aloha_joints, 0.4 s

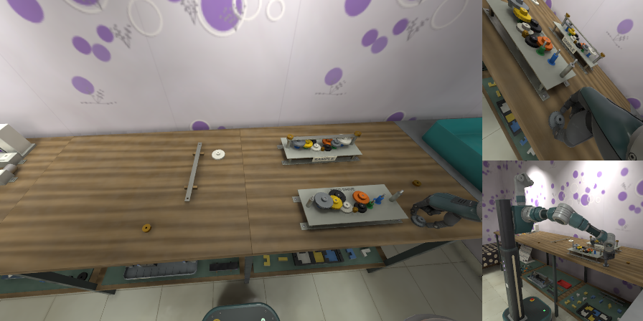R joints 61 99 -98 70 155 -47 -88, 337 -621 22, 1 1 -100, 91 42 1, 17, tips 15 24 124, 15 70 125, 6 43 71, -10 41 64, -21 39 59. Torso joints 670. Base. Camera 130 -13 590, 67 -5 -74, -7 -100 0
[1.070, 1.725, -1.708, 1.223, 2.697, -0.816, -1.542, 0.18, 0.015, 0.024, 0.124, 0.015, 0.070, 0.125, 0.006, 0.043, 0.071, -0.010, 0.041, 0.064, -0.021, 0.039, 0.059, 0.670, 0.000, 0.000, 0.000]

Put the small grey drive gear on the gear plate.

[1.070, 1.754, -1.655, 1.250, 2.636, -0.839, -1.483, 0.18, 0.015, 0.024, 0.124, 0.015, 0.070, 0.125, 0.006, 0.043, 0.073, -0.010, 0.041, 0.066, -0.021, 0.039, 0.060, 0.670, 0.000, 0.000, 0.000]
